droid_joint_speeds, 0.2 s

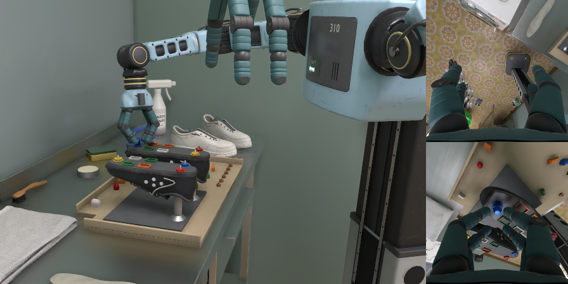R joints 79 59 -88 89 94 -79 -166, 498 -293 1081, -5 17 -98, -97 -25 0, 20, tips 19 -18 131, 19 18 131, -19 18 131, -19 -18 131. L joints -11 128 20 93 -52 94 -75, 430 388 1362, 0 0 -100, 0 -100 0, 112, tips 19 66 131, 19 -66 131, -19 -66 131, -19 66 131. Torso joints 888. Base. Camera 574 853 1413, -23 -93 -28, -97 23 3

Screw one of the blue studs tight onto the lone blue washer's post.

[0.01, 0.00, 0.00, -0.01, 0.00, -0.01, -0.01, 0.88, 0.000, 0.030, 0.000, 0.000, -0.017, -0.004, 0.000, -0.023, -0.001, 0.000, 0.019, -0.001, 0.00, 0.00, 0.00, 0.00, 0.00, 0.00, 0.00, 0.00, 0.000, 0.000, 0.000, 0.000, 0.000, 0.000, 0.000, 0.000, 0.000, 0.000, 0.000, 0.000, 0.000, 0.000, 0.000, 0.00]
